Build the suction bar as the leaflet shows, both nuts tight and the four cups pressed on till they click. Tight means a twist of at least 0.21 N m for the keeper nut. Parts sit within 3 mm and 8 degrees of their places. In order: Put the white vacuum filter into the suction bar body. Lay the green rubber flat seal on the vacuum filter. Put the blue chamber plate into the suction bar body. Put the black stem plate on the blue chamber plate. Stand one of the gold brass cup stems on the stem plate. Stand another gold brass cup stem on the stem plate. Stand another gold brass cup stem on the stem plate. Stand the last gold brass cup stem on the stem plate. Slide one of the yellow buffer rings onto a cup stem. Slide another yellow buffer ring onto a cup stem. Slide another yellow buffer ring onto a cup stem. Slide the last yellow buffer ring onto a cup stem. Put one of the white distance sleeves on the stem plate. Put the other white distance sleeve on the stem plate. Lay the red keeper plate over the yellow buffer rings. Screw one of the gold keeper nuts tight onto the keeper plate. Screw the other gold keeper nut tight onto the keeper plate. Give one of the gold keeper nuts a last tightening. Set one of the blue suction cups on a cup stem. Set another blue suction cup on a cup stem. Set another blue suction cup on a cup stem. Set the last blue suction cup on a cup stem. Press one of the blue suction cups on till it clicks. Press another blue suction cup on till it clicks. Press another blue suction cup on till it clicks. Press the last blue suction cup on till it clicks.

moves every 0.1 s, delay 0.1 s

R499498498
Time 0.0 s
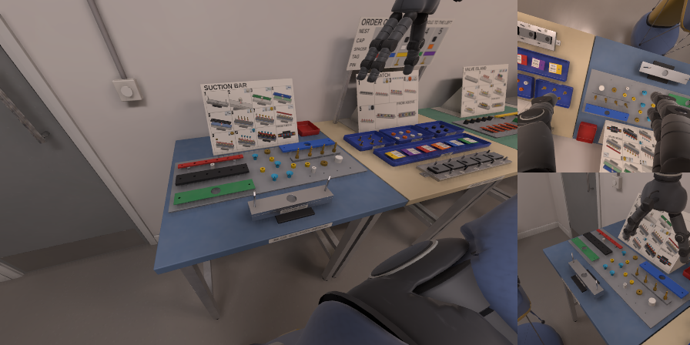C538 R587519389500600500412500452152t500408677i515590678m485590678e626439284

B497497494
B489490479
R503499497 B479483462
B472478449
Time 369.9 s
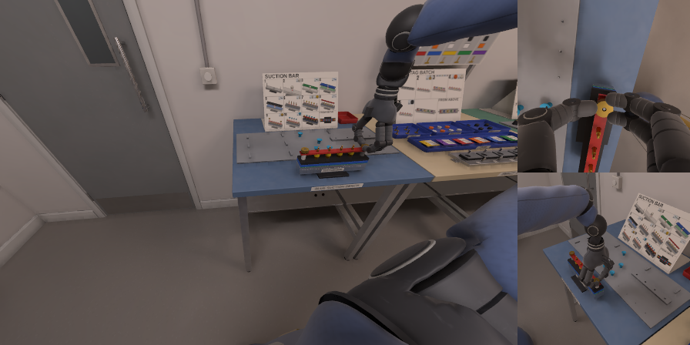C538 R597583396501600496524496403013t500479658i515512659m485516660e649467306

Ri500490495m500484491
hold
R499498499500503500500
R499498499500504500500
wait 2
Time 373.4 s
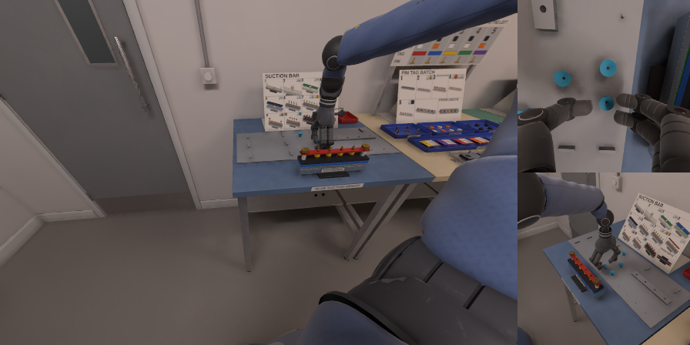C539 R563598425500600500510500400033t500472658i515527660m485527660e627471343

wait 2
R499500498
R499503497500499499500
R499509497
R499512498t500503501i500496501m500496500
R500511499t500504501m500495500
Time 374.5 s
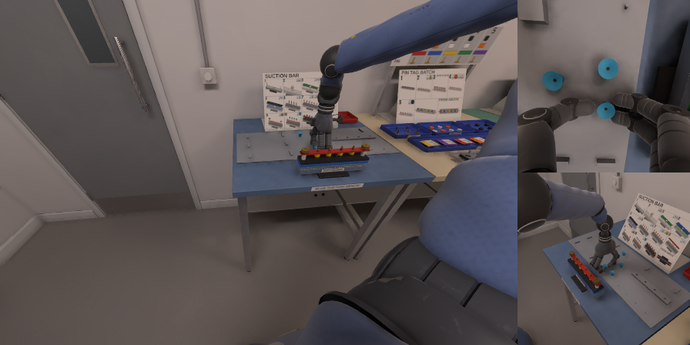C539 R563604425501600500511500401023t500476659i515522660m485521660e626473345

R499498499t500503500i500495500m500495500
Rt500504500i500495500m500495500
Rt500504500i500495500m500495500
Rt500504500i500495500m500495500
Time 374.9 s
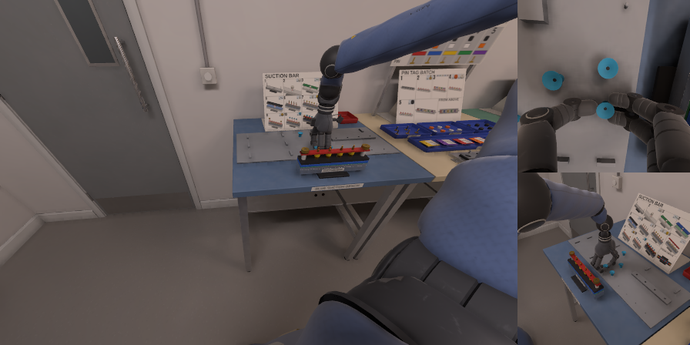C539 R563604425501600500511500401013t500480659i515516660m485515660e626473345

Rt500505500i500494500m500495500
Rt500505500i500494500m500495500
Rt500505500m500495500
Rt500500499i500499499m500499499
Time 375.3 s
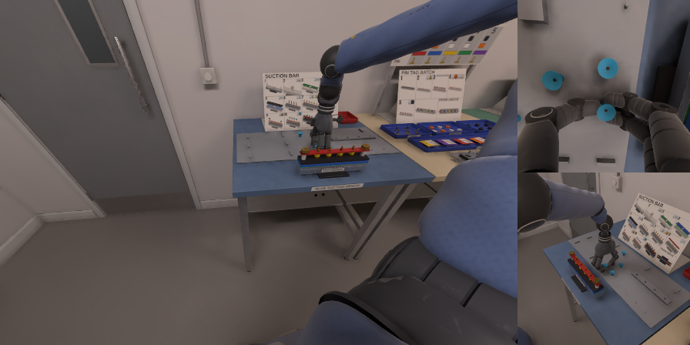C539 R563604425501600500511500401002t500485659i515510661m485510660e626473345

hold
hold
Rt500502499i500498499m500498500
hold
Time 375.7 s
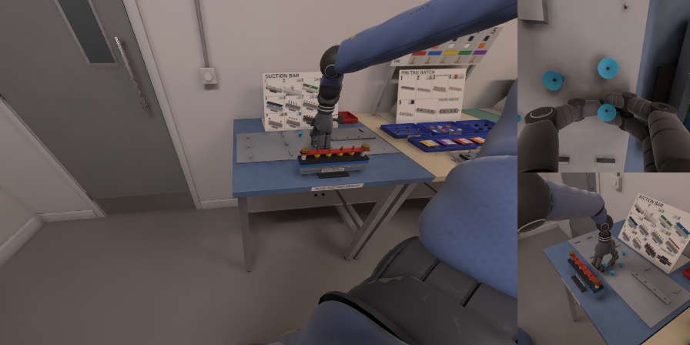C539 R563604425501600500511500401001t500485659i515509660m485509660e626473345

R500494499
R499489498
R498482495
R496476491
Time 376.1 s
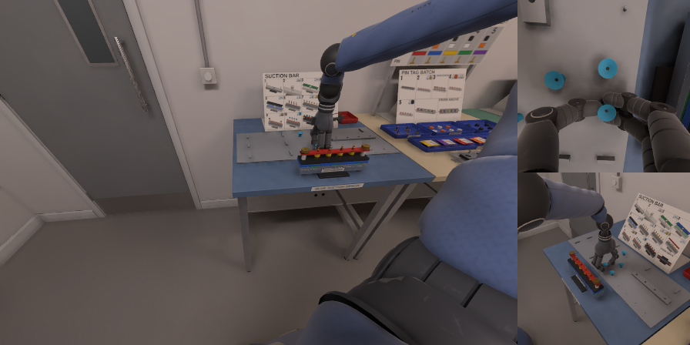C539 R563602424501600500511500401000t500486659i515508660m485508660e626472344

R494469483
R491464475
R489460470
R488461466
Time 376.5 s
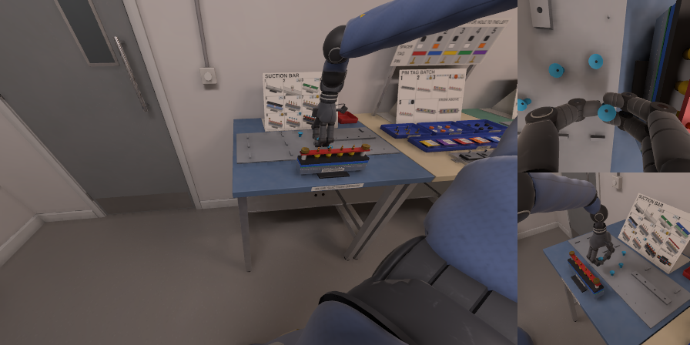C539 R560590418500600501511501401000t500486659i515508660m485508660e628467337

R487468462
R485476458
R486487461
R488496467
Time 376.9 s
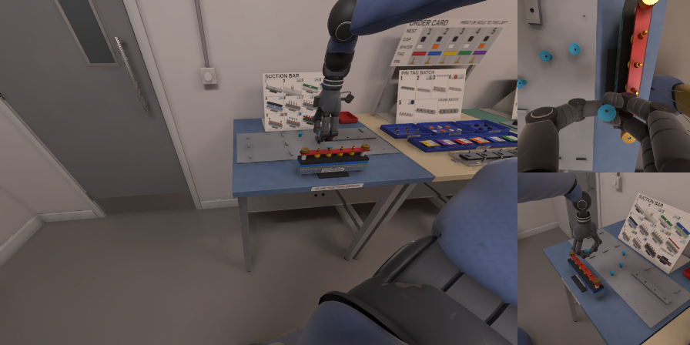C538 R555577402501600501511501401000t500486658i515508660m485507660e631461326

R491503476
R494506486
R497504493
hold
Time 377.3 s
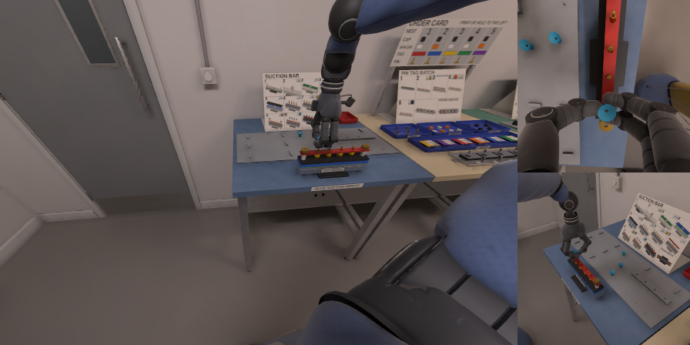C538 R551577392501600501511501401000t500486658i515508660m485507660e633461323

hold
hold
hold
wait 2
R500500499
